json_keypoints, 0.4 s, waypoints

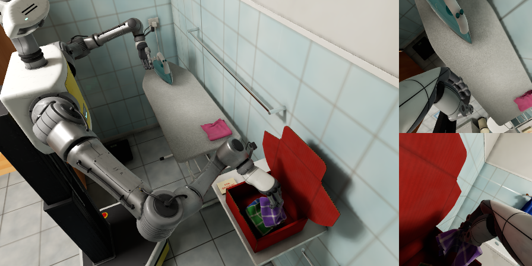R 665 -542 206, 26 -36 -90, 21 -89 42, 0, tips 17 41 136, 27 55 136, 6 57 136, -11 52 132. L 503 483 261, 0 -93 -38, 1 -38 93, 22, tips 15 -31 134, 25 -69 136, 7 -70 135, -11 -70 131. Base. Camera 283 -881 999, 24 67 -70, 92 -39 -6
{"right": {"points": [633.9, -499.1, 313.7, 663.3, -533.3, 202.0, 667.5, -551.0, 210.3], "thumb": [16.9, 41.4, 135.5], "index": [26.6, 54.5, 135.9], "middle": [6.0, 56.6, 136.5], "ring": [-11.0, 51.7, 131.5]}, "left": {"points": [503.5, 594.3, 306.1, 503.3, 475.3, 280.3, 503.0, 491.0, 241.6], "thumb": [15.4, -31.5, 134.3], "index": [24.6, -69.4, 135.6], "middle": [6.7, -69.5, 135.2], "ring": [-11.1, -70.1, 131.3]}, "base": [0.0, 0.0, 0.000]}

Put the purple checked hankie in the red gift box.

{"right": {"points": [635.1, -496.5, 260.2, 665.2, -537.4, 151.0, 668.8, -555.1, 160.5], "thumb": [18.8, 60.8, 128.8], "index": [22.9, 43.5, 132.0], "middle": [6.0, 50.7, 133.8], "ring": [-11.0, 52.0, 131.5]}, "left": {"points": [503.1, 594.8, 305.9, 502.9, 475.8, 280.2, 502.6, 491.5, 241.4], "thumb": [15.1, -31.9, 134.3]}}
